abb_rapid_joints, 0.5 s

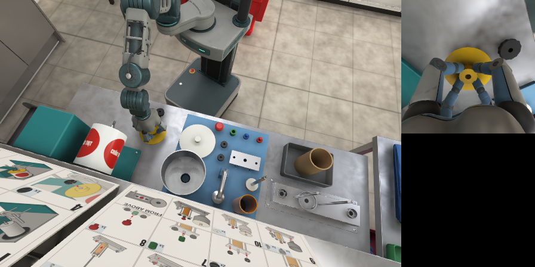R joints 23 -50 47 83 0 49 -92, 620 140 22, 0 0 -100, -48 87 0, 32, tips 0 -25 156, 25 0 156, 0 26 157, -25 0 156. Torso joints 542. Base. Camera 783 501 850, -31 -20 -93, -58 82 2
MoveAbsJ [23.5,-50.3,47.4,83.5,-0.1,49.3,-92.1], vmax, fine, tool0;
g_MoveTo 32.0;
Set_thumb [0.0,-25.3,155.7];
Set_index [25.5,0.0,156.2];
Set_middle [0.0,25.7,156.5];
Set_ring [-25.5,0.0,156.5];
Set_torso [541.7];
Set_base [0.0,0.0,0.0];

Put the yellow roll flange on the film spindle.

MoveAbsJ [27.9,-56.5,36.6,91.7,2.6,44.2,-91.3], vmax, fine, tool0;
g_MoveTo 17.0;
Set_thumb [0.0,2.1,139.7];
Set_index [-15.9,0.0,126.7];
Set_middle [0.0,-15.8,126.9];
Set_ring [16.0,0.0,126.9];
Set_base [-0.2,0.0,0.0];
